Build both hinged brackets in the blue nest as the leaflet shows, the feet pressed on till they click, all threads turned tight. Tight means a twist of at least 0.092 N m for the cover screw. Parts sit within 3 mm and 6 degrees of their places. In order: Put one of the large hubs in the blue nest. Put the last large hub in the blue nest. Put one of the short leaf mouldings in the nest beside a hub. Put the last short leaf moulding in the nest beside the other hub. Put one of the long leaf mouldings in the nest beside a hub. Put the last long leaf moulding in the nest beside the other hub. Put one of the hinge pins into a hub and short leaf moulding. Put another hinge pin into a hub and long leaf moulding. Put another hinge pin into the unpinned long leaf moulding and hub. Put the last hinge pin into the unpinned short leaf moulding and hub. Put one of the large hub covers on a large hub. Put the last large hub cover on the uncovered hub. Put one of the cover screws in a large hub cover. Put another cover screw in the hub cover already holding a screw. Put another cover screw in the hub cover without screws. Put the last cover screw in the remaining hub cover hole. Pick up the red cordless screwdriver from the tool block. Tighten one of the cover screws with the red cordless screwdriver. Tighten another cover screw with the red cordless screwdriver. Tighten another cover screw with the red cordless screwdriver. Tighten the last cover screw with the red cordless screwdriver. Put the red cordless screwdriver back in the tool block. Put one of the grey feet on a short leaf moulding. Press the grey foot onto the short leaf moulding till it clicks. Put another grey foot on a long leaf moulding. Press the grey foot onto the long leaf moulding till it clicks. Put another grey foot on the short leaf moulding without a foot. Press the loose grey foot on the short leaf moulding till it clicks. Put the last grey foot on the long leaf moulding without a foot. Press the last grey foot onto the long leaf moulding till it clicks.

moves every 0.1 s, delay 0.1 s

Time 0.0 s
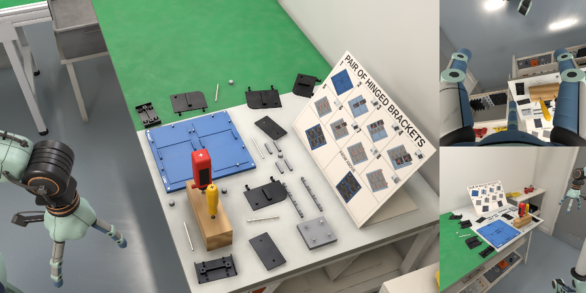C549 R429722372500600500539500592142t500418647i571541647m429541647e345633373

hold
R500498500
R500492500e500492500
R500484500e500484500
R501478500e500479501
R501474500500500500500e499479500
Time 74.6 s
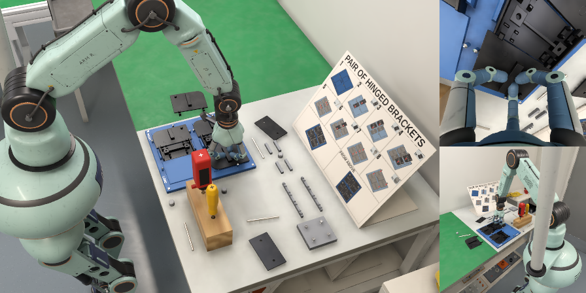C549 R506782486503600505593495537012t500482633i511507632m491506632e462643475

Rt500503498m500497499
Rt500501500i500499500m500499500
Rt500499500i501501500m499501500
Rt500497500i503502500m497502500
Rt500495500i505503500m495503500
Rt500494500i508504500m490505500
Rt500494500i506502500m492503500
Rm495502500
Ri501500501
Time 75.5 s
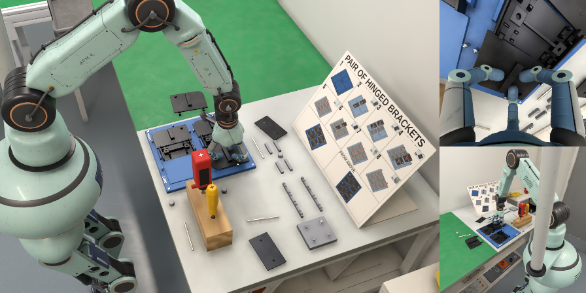C549 R506782486503600505593495537029t500474632i518510632m482511632e462643475

R500499500t500499501
Rt500500501
R500499500t500502501
R500499500t500505500
hold
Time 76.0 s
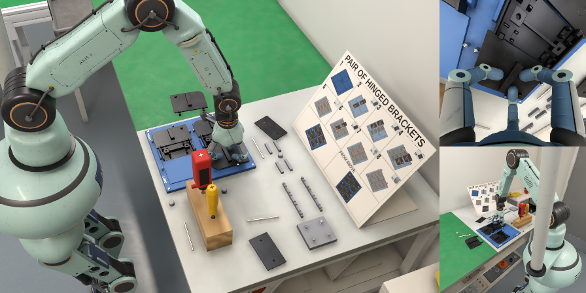C549 R506782486503600505593495537029t500476633i518511633m481511632e462643475

R500499500
hold
hold
hold
R500493500
R500485500
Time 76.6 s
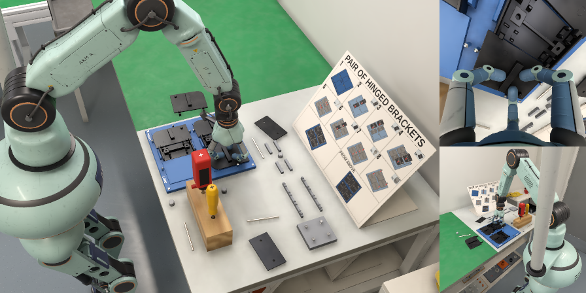C549 R506781486503600505593495537027t500478633i518510633m481511632e462643475

R500477500
R498473503500499500500
R492473514500498500500
R487478524500495500500
R488487523499483500500
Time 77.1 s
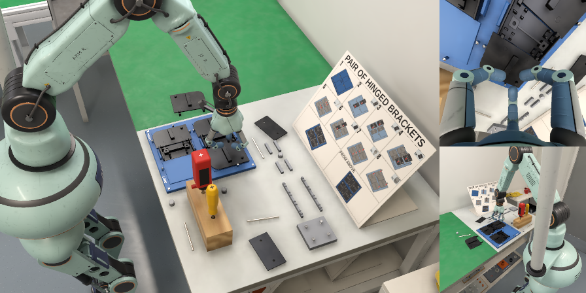C549 R505770489504600505592495538027t500478633i518511633m481511632e455634475

R491495517498469500500
R493498514498464499500
R492499515499463499500
R489500520499463499500
R486500525499462499500
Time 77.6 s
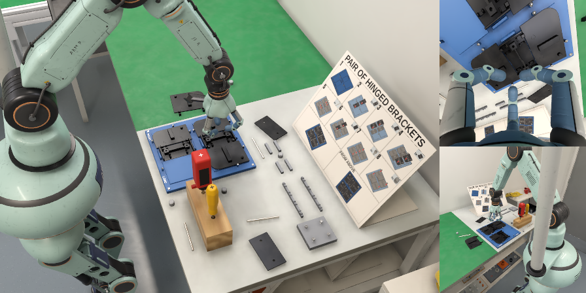C549 R499766500503600504555495583027t500478633i518511633m481511632e450631481

R485500528499462499500
R485500528498463499500
R484500529498462500500
R485500528499463500500
R485501528499463500500
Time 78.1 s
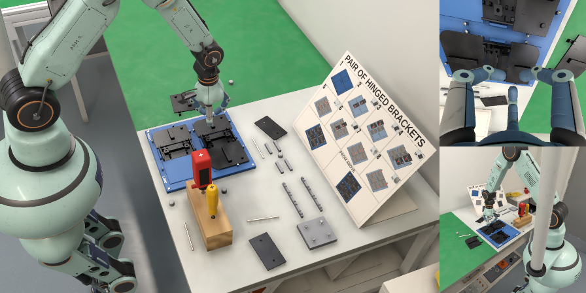C549 R491766515502600502487498599027t500478633i518511633m481511632e446631490

R485500528499462500500
R485500529500462500500
R485500528500463500500
R486500525499463500500
R488500522499462500500
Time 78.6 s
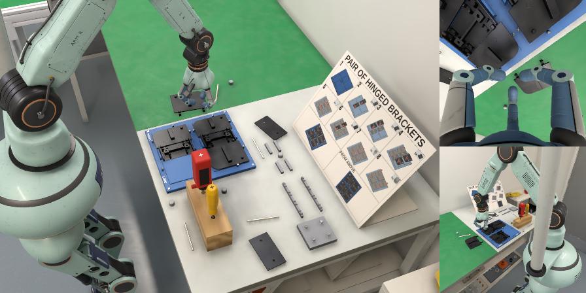C549 R483766529501600502430499572027t500478633i518511633m481511632e443632496

R489501521500462500500
R490501519500463500500
R491501517500463500500
R491502517500464500500
R489503520499471500500
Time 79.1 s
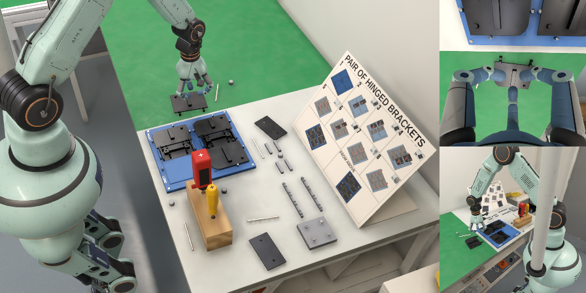C549 R477766540500600501400500509027t500478633i518511633m481511632e440634502

R487505523499479500500
R488513522500488500500
R490520518
R495519510
R499514504
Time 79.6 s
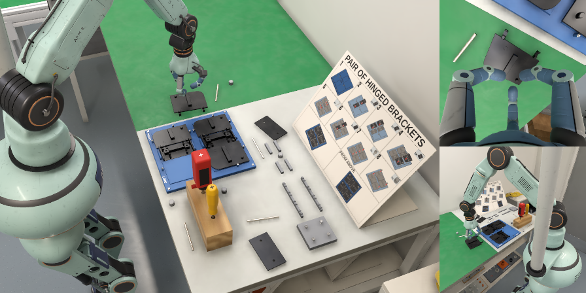C549 R471773551500600499403500475027t500478633i518511633m481511632e439640512

R500508500
hold
hold
hold
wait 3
R500508501
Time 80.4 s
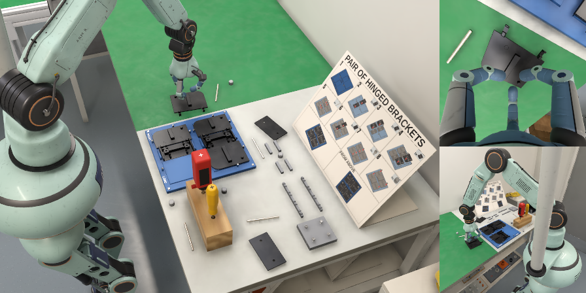C549 R471776552500600500403500476027t500478633i518511633m481511632e439641512

R500516501500501501500
R500519501
R501517501
R500514500
R500510500
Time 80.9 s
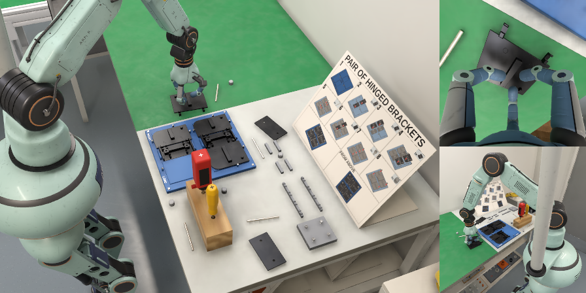C549 R471783552499600500403499477027t500478633i518511633m481511632e442647515

R500506500
hold
hold
hold
Rt500504500i495497500m504497501
hold
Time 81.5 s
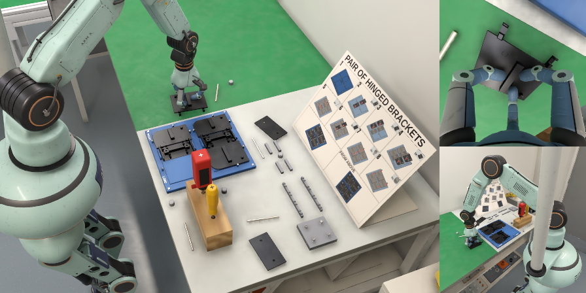C549 R471786552500600500403500477025t500479633i518510633m482511632e443649516

Rt500504500i495497500m504497500
Rt500504500i495497500m505497500
Rt500499500i499500500m505497500
Ri500500499m505497499
Rm505497499
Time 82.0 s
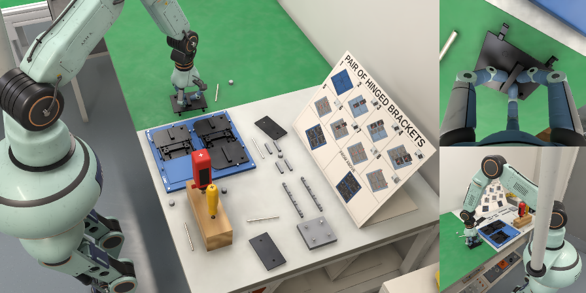C549 R471786552500600500403500477016t500481633i513508633m488507634e443649516

Rt500504498i496497498m502499498
Rt500506497i494496497m503498497
hold
Rm502497498
Rt500504498i498497498
Rm501496498
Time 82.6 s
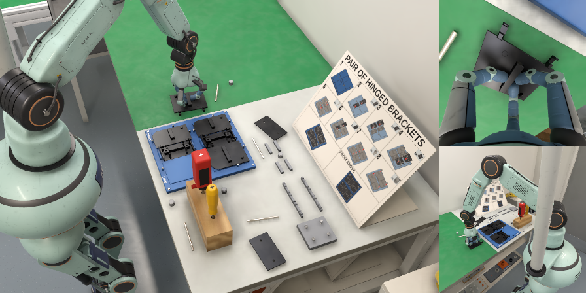C549 R471786552500600500403499477011t500482632i509507632m491507632e443649516

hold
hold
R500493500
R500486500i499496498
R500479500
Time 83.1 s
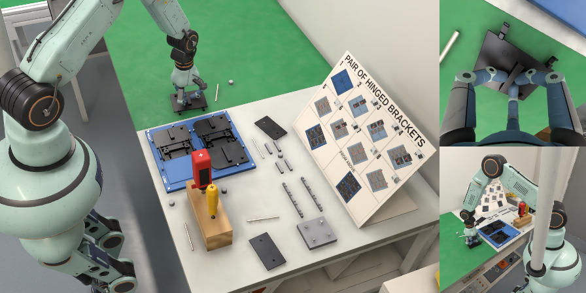C549 R471783552500600500403500477011t500482633i509507632m490507632e442647515

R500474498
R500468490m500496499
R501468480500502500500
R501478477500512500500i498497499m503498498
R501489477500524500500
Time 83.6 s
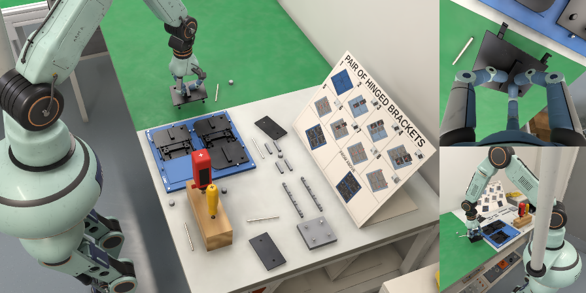C549 R471768545500600501401500484010t500482633i509506631m491506632e438635506

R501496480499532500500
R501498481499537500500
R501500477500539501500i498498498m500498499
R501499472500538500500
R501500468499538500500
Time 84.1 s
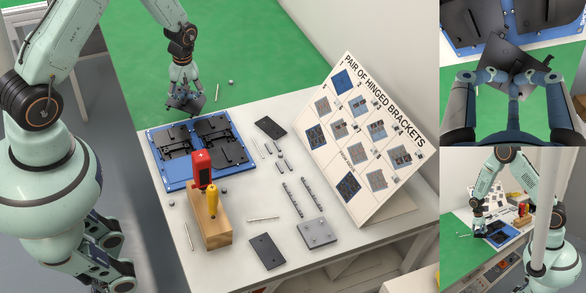C549 R472767533500600501413500549009t500483633i508506631m492506631e438630500

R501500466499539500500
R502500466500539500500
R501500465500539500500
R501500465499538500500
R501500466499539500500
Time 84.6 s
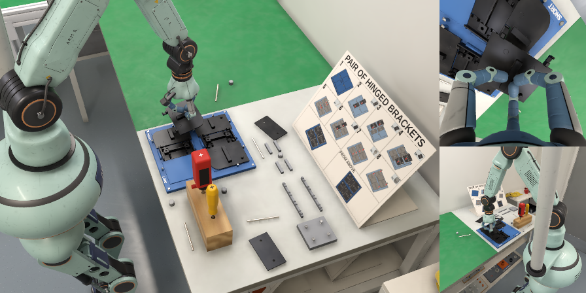C549 R473767514500600500467500595009t500483633i508506631m492506631e440627490

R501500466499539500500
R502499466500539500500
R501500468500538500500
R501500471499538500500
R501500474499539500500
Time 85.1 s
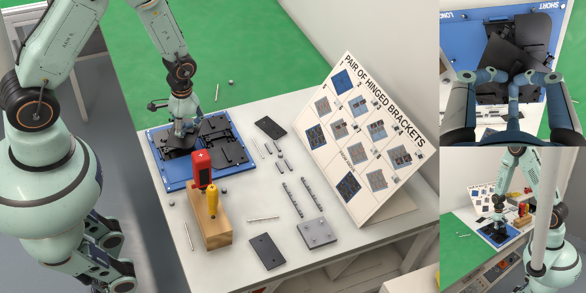C549 R473767498500600500532500595009t500483633i508506631m492506630e441625483

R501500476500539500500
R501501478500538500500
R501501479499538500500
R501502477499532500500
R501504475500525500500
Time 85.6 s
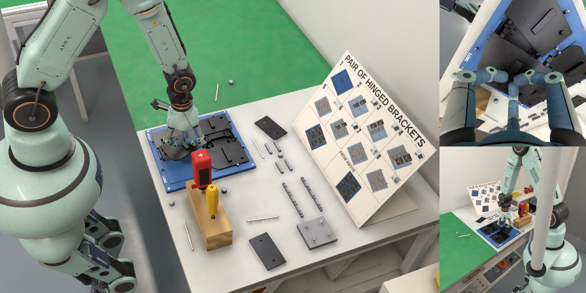C549 R474768484500600500589500546009t500483633i508506631m492506630e443624475

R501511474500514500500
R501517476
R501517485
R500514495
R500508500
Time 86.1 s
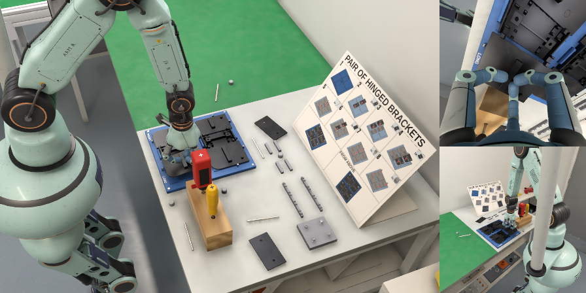C549 R474774474500600500594500535009t500483633i508506631m492506630e449627471

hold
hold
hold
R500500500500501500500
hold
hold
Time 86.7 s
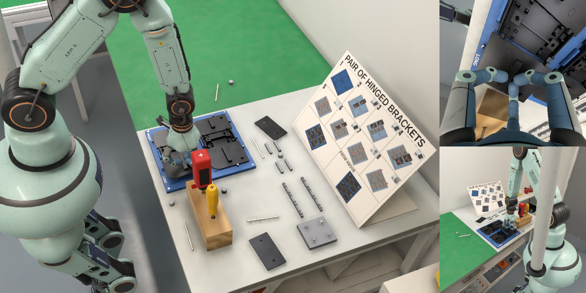C549 R474776474500600500594500534009t500483633i508506631m492506630e450629471

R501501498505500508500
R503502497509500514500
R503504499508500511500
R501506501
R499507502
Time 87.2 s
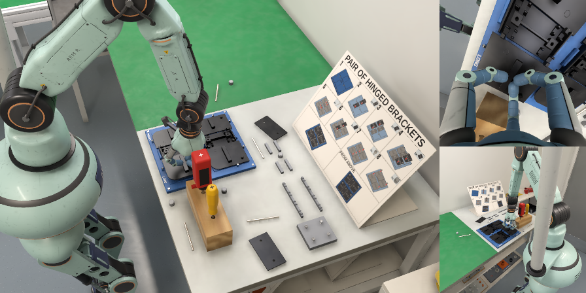C549 R475777474487599509593510535009t500483633i508506631m492506630e454632467

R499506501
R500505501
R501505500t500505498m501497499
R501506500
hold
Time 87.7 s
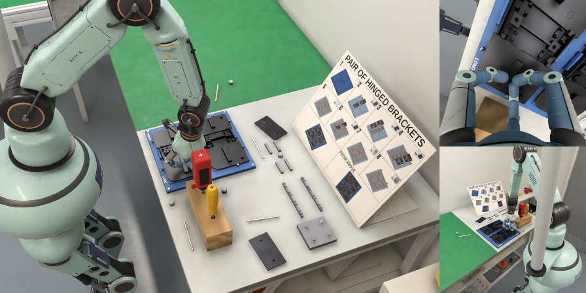C549 R474779474486599509593510535007t500483632i507504629m493507630e457634467

R501505501
R501503501
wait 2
Rt500503499i500500501m500497500
Rt500500499i505503502m496499501
Rt500496501i510506503m491502502
Rt500495501i511506503m489504502
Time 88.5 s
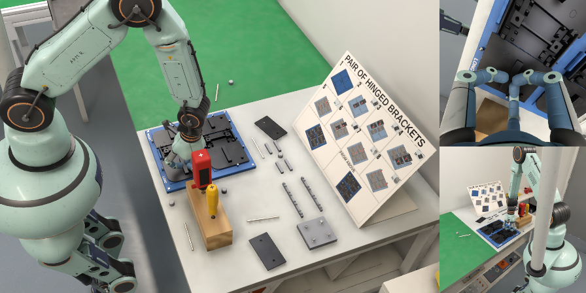C549 R474780474486599509593510535009t500483632i508505630m491507631e457635467

Rt500495501i511506503m491504501
Ri506503502
Rt500499500i502501500m498501500
hold
Rt500501500
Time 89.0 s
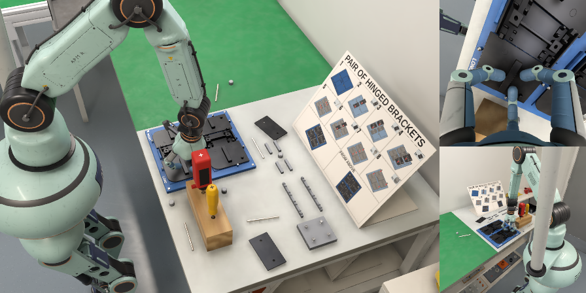C549 R474781475486599509593510535028t500478633i519511632m481511633e457635467

R500499500
hold
R500499500
R500499500
R500499500
R500499500
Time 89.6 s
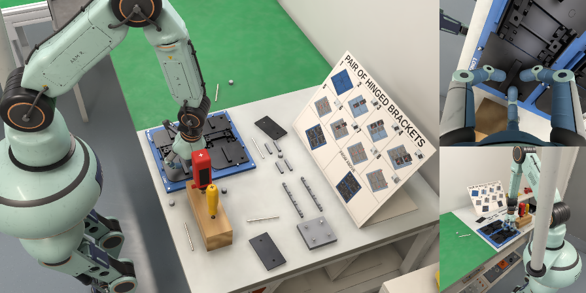C549 R474780475486599509593510535027t500479632i519511632m481511633e457635467

hold
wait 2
R500493500
R500484500
R500476501
R500472504500499500500
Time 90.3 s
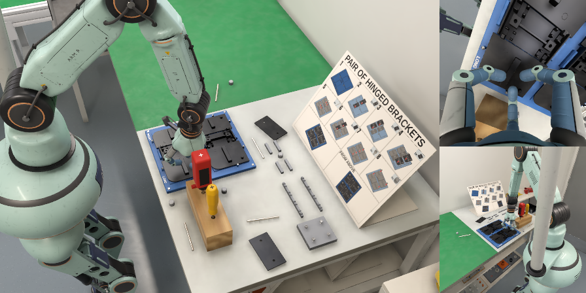C549 R474775475486599509593510535027t500479632i519511632m481511633e455632467

R504475518501497500500
R508482530501492499500
R508491530502480497500
R506496525503468496500
R506499526504462495500
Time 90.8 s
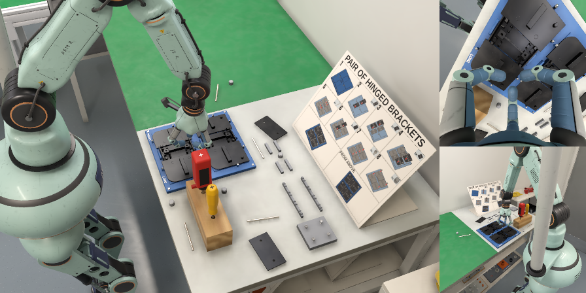C549 R477766486487599508584506555027t500479632i519511632m481511633e447626472

R508500533504462495500
R510500540503461495500
R511500543502462496500
R511500544503462496500
R511500544503461496500
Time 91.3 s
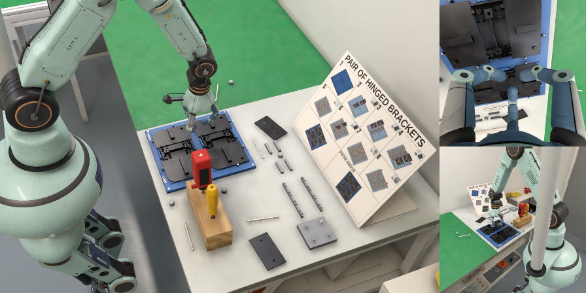C549 R483766508491599505519497598027t500479632i519511632m481511633e446629485

R511500544502461496500
R511500544502461496500
R510500544502462496500
R511500544502462496500
R510500541501462497500
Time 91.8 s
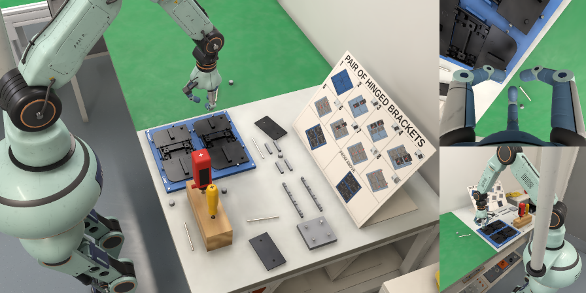C549 R488766530495600503455495589027t500479632i519511632m481511633e446634495

R509500538501461497500
R508501533501462497500
R507502528500462497500
R506502525500462497500
R506503525500464498500
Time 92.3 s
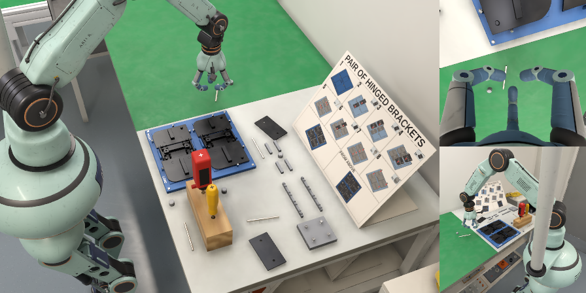C549 R493766548498600500407498536027t500479632i519511632m481511633e447642505

R507508529500477499500
R509514534500491499500
R507524526
R503531514
R501526505
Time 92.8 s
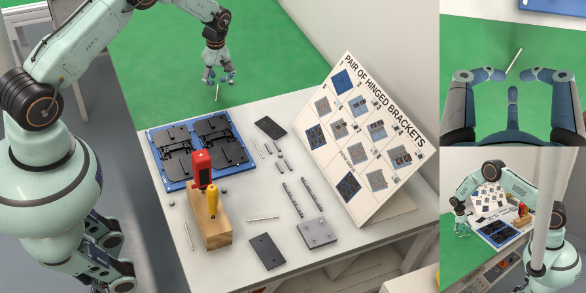C549 R497776563500600499400500508027t500479632i519511632m481511633e449657515

R500517501
R500508499
hold
hold
R500500500
hold
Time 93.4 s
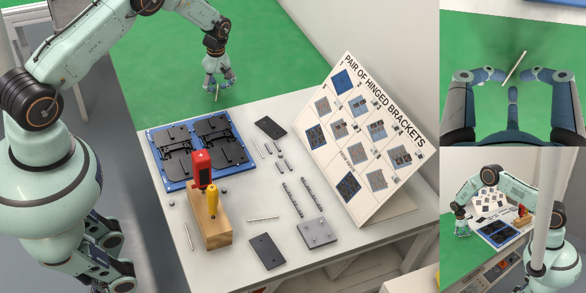C549 R497781563500600500400500509027t500479632i519511632m481511633e450660516

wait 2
R499505499i499500500m501499500
R499510499t500503499i496498498m505497498
R499512499t500501500i499500500m501499500
R500511500t500504498i496497497m505497497
R500509500t500503501i498499501m501499501
R500508500t500501499i498499499m503499499
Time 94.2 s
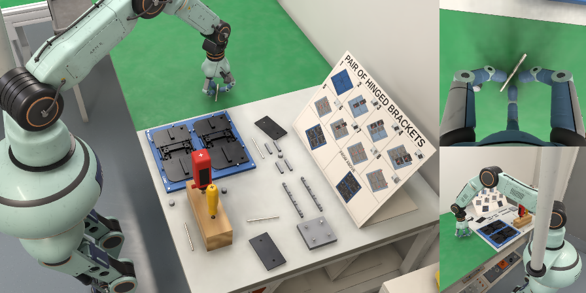C549 R496786563500600500400500509020t500481631i516509631m485509631e451664517

Rt500501501i500500502m500500502
Rt500502499i497498499m503498499
R500500500t500505498i494496497m506496497
Rt500505497i493496495m507496495
Rt500503502i498499502m503499502
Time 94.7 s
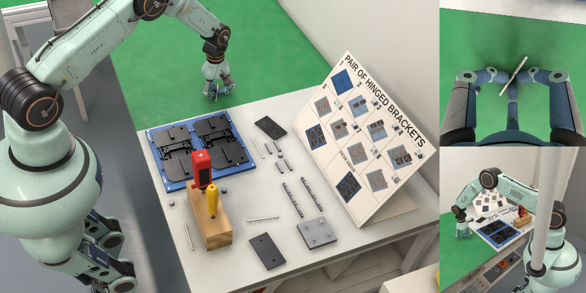C549 R496787562500600500400500509010t500486630i511506630m489506630e452665517

R500501500t500499503i499500504m498501504
Rt500497502m496502503
Rt500500499i499499499m501499499
Rt500504498i497498497m505497497
Ri496498497
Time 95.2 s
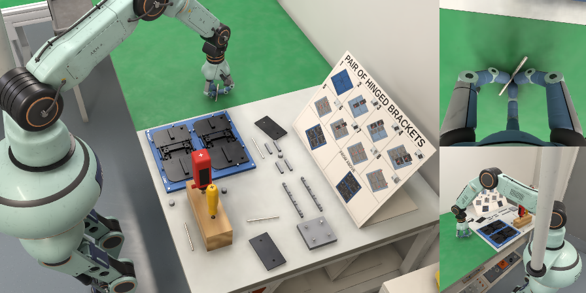C549 R496787562500600500400500509009t500486632i509506632m489506632e452665517

Ri497498498
Rt500502500i499498499m502498499
hold
R500500500
R500496500
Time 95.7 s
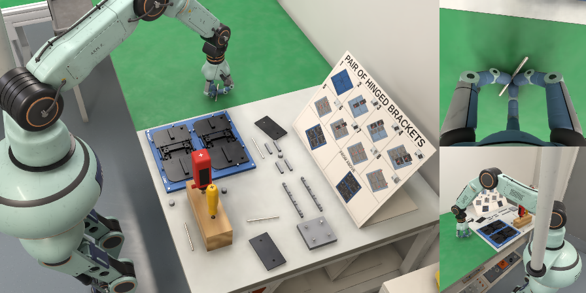C549 R496787562500600500400500509004t500488631i508506631m493505631e452665517

R500491500
R500488500
R500485500
R500477500
R500469497
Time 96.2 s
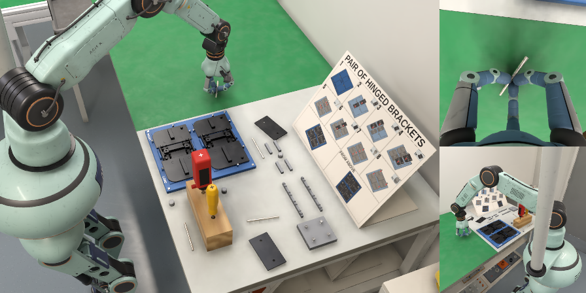C549 R496781563500600500400500509004t500488631i508506631m493505631e450659516

R500467486499502500500
R500470473499507500500
R500480466497519499500
R500491461496531498500
R500498453495537497500
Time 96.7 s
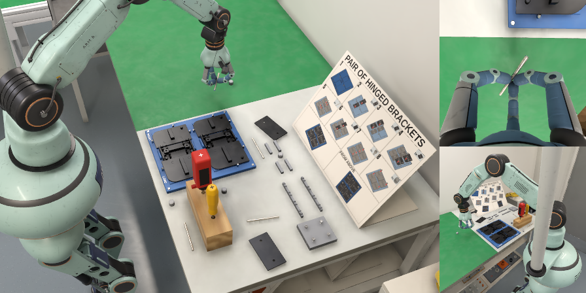C549 R496767551501600497404502528004t500488631i508506631m493505631e448645507

R501500446495537496500
R501500444495537495500
R500501446495538494500
R500503454496536494500
R501505460496532494500
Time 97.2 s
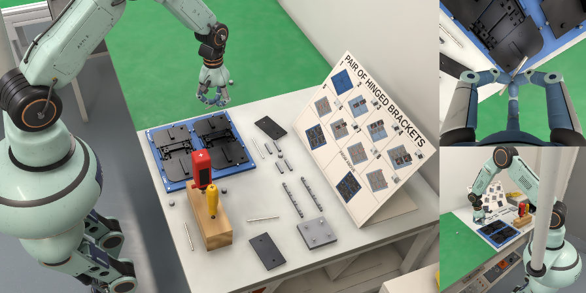C549 R497767525505599489440512579004t500488631i508505631m493505631e448638498

R501511467497520496500
R500517473
R500519484
R500516495
R500509500
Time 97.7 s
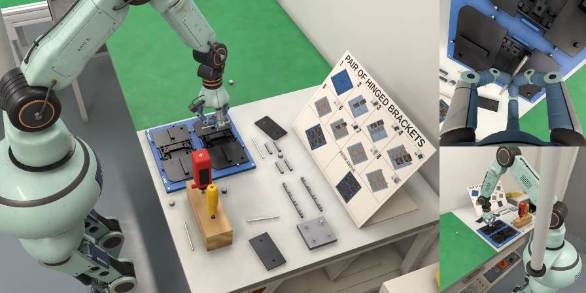C549 R497774508506598484468517593004t500488631i508505631m493505631e452639494

hold
hold
hold
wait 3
R499506501501499500500
R499511502501499499500
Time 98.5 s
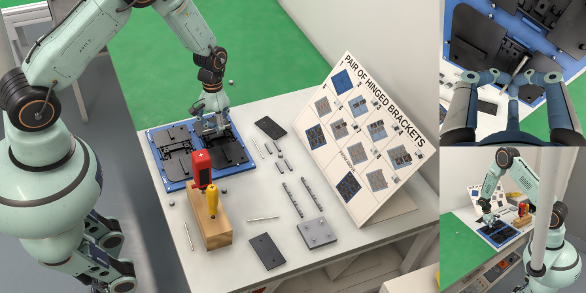C549 R497776508506598484467517593004t500488631i508505631m493505631e453641494

R500511502
R500509501501500499500
R500508500
R500507500
hold
